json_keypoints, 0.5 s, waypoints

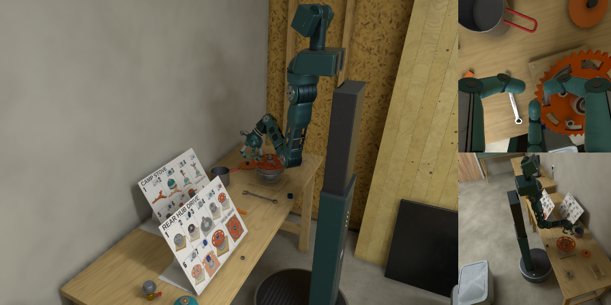R 392 -166 177, 17 -10 -98, -70 -71 -5, 29, tips 0 -23 136, 19 11 136, -20 11 136. Base. Camera -340 1358 996, 45 -79 -42, -87 -49 -2
{"arm": {"points": [371.6, -154.5, 294.8, 409.1, -149.1, 178.3, 374.6, -183.7, 175.9], "thumb": [0.0, -23.3, 136.1], "index": [19.2, 11.1, 135.9], "middle": [-19.8, 11.4, 136.3]}, "base": [0.0, 0.0, 0.000]}

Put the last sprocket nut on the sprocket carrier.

{"arm": {"points": [373.5, -22.8, 286.1, 434.6, -3.7, 181.7, 423.3, -50.9, 177.8], "thumb": [0.0, -23.3, 136.0], "index": [18.6, 10.6, 135.9], "middle": [-20.2, 10.9, 136.2]}}
